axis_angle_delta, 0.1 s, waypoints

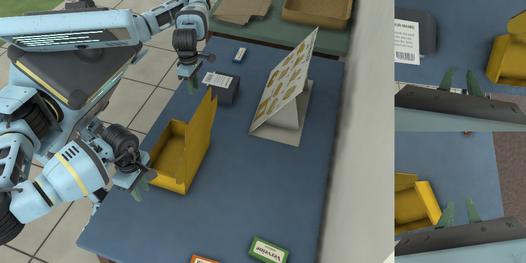R 438 -240 921, 14 1 -99, 0 -100 -1, 28. L 374 239 921, 15 0 -99, 0 -100 0, 30. Base. Camera 822 -661 1755, -30 62 -73, 90 43 -1

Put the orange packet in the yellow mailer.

right position: 2.0 -0.9 -0.3; gripper: 6.8
left position: 0.0 0.0 0.0; rotation: -0.05 -1.00 0.04 0.1
base: 0.0 0.0 0.0
